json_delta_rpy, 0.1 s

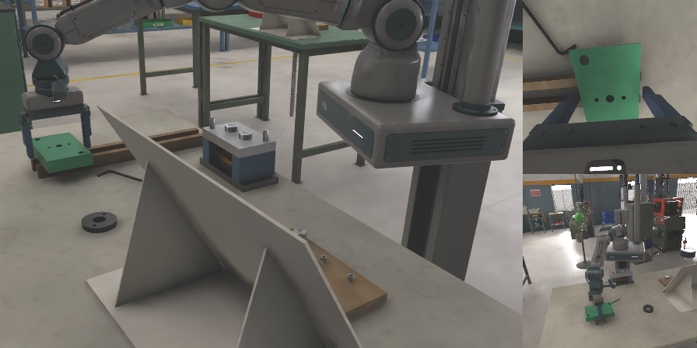R 769 -53 872, 0 0 -100, 93 36 0, 107. Base. Camera 620 1087 1294, -23 -89 -40, -97 24 3

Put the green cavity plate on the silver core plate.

{"arm": {"position": {"x": -0.6, "y": -0.1, "z": -1.7}}}
